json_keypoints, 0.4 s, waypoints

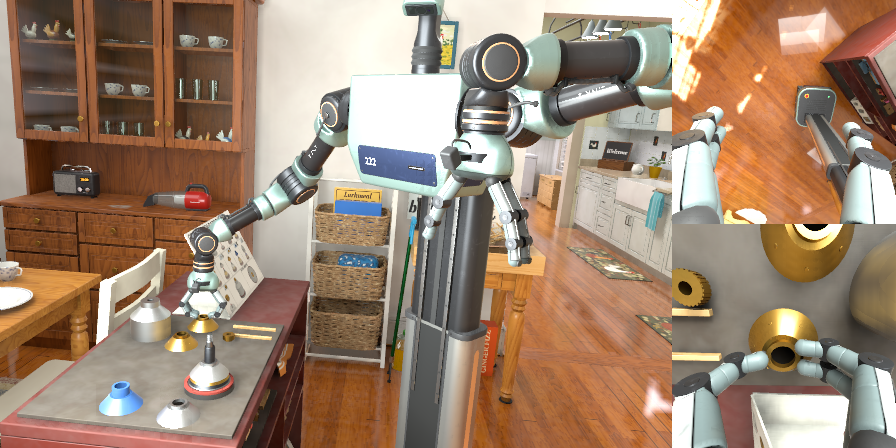R 299 -560 45, 1 -1 -100, 76 -65 1, 27, tips 0 -24 129, 12 19 130, -12 21 131. L 358 373 500, 0 0 -100, 0 -100 0, 126, tips 0 75 145, 12 -74 147, -12 -74 147. Base. Camera 962 785 667, -64 -74 -21, -76 64 5
{"right": {"points": [297.5, -558.7, 165.5, 281.1, -544.6, 45.2, 316.6, -575.0, 45.8], "thumb": [0.0, -24.2, 129.3], "index": [11.5, 18.6, 130.3], "middle": [-11.5, 20.5, 130.6]}, "left": {"points": [358.3, 373.6, 620.0, 358.1, 300.4, 500.1, 358.0, 446.5, 500.0], "thumb": [0.0, 75.1, 145.4], "index": [11.5, -74.1, 146.5], "middle": [-11.5, -74.1, 146.5]}, "base": [0.0, 0.0, 0.000]}

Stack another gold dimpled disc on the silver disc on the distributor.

{"right": {"points": [320.4, -505.1, 215.8, 309.8, -495.9, 95.6, 333.9, -516.6, 96.1], "thumb": [0.0, -18.8, 127.3], "index": [11.5, 13.6, 128.3], "middle": [-11.5, 14.5, 128.6]}, "left": {"points": [358.1, 373.6, 620.1, 357.9, 300.3, 500.2, 357.9, 446.4, 500.0]}, "base": [0.0, -0.1, 0.000]}
